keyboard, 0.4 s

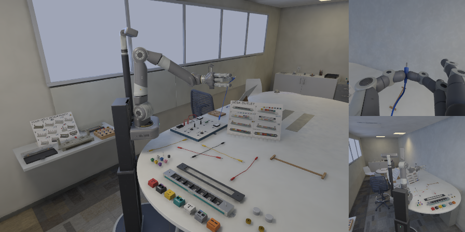R 367 257 1359, 89 -8 -46, -46 -9 -88, 4, tips 0 -16 159, 30 94 176, 0 11 161, -30 94 177. Base. Camera 798, -1 35 94, 100 2 0

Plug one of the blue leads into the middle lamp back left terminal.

> d5 w68 k1 l3 x4
